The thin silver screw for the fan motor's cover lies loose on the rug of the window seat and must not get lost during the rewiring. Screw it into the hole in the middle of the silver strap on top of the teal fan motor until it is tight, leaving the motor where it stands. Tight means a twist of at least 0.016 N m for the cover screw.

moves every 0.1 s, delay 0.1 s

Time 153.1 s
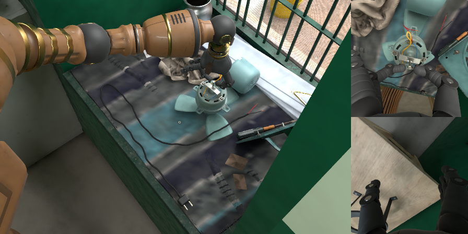C559 R528705207500600500512500599126t500425645i523574647m500574647r477574647e448676217 L530731422500600500581500441014t500517628i523399631m500485630r477398629e449659398

Lt500495500m500505500
hold
Lm500505500
Lt500496500m500505500
L500500500500502500500t500502500m500505500
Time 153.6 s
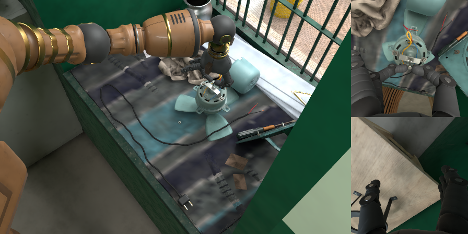C559 R528705207500600500512500599126t500425645i523574647m500574647r477574647e448676217 L530731422500600500580500441006t500513628i523400631m500490631r477398629e449659398

L500500500500504500500t500500499i500498498m500503498r500501501
L500500500500517500500t500496497i500501501m500507495r500505504
L500500500500535500500t500492495i500504503m500511492r500506505
L500500500500546500500t500495497i500506505m500507495r500506505
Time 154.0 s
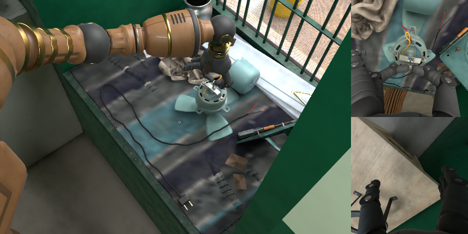C559 R528705207500600500512500599126t500425645i523574647m500574647r477574647e448676217 L530731422500600500573500431004t500513628i523401632m500492630r477399630e449659398

L500500500500549500500t500496499m500506497r500506505
L500500500500550500500i500504503r500506505
L500500500500550500500i500501501r500507505
L500500500500550500500t500498499m500504498r500503502
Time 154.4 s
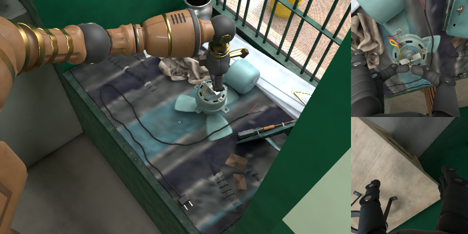C559 R528705207500600500512500599126t500425645i523574647m500574647r477574647e448676217 L530731422500600500499500400003t500512628i523407637m500492630r477407637e449659398

L500500500500550500500i500498498r500499499
L500500500500550500500i500498498r500498499
L500500500500549500500
L500500500500549500500i500501501r500499499
